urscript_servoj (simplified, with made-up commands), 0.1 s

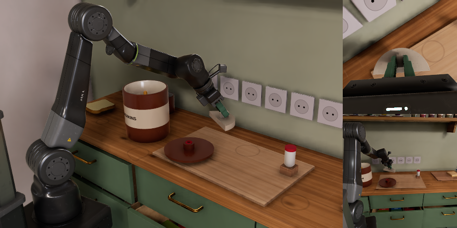R joints 22 31 85 -19 32 -148, 588 -321 112, 43 -36 -83, -65 -76 0, 15. Torso joints 421. Camera -688 -934 718, 77 50 -40, 53 -85 -4
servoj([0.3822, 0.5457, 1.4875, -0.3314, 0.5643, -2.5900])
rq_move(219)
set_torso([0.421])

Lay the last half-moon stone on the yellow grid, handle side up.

servoj([0.3390, 0.4535, 1.4827, -0.2782, 0.6503, -2.6582])
rq_move(254)
